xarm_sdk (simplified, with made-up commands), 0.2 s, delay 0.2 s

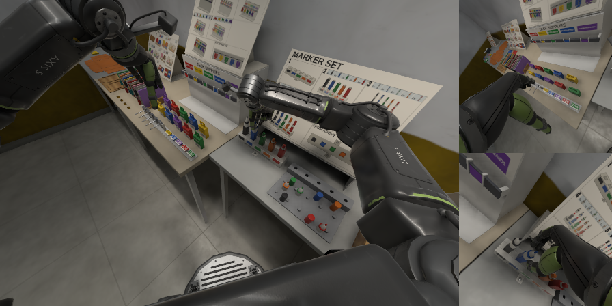R 572 -234 120, 0 0 -100, 66 -76 0, 30, tips 15 24 124, 24 69 125, 6 69 126, -10 41 63, -21 39 58. L 555 99 300, 0 0 -100, -100 0 0, 96, tips 15 12 123, 21 -106 124, 4 -106 125, -13 -107 122, -28 -104 102. Base. Camera 100 -17 523, 64 -14 -76, -21 -98 0
right.set_servo_cartesian([572.1, -233.9, 119.7, -180.0, 0.1, 41.0])
right.set_gripper_position(264)
right.move_thumb(14.8, 24.2, 124.2)
right.move_index(23.8, 68.8, 125.1)
right.move_middle(6.2, 69.3, 125.6)
right.move_ring(-10.0, 40.5, 63.4)
right.move_little(-21.3, 39.2, 57.8)
left.set_servo_cartesian([555.3, 98.9, 300.0, 179.9, 0.1, -90.0])
left.set_gripper_position(850)
left.move_thumb(15.1, 12.0, 123.1)
left.move_index(21.1, -105.6, 124.2)
left.move_middle(4.0, -106.2, 125.3)
left.move_ring(-12.6, -106.9, 121.5)
left.move_little(-28.1, -104.4, 102.2)
base.move(0.0, 0.0, 0.0)

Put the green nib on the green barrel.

right.set_servo_cartesian([519.7, -249.0, 139.8, -179.9, 0.2, 61.4])
right.set_gripper_position(267)
right.move_thumb(15.1, 24.4, 124.2)
right.move_index(23.9, 68.5, 124.9)
right.move_middle(6.2, 69.2, 125.6)
right.move_ring(-9.9, 39.9, 65.8)
right.move_little(-21.3, 39.2, 59.8)
left.set_servo_cartesian([554.8, 99.1, 300.4, 179.9, 0.1, -90.0])
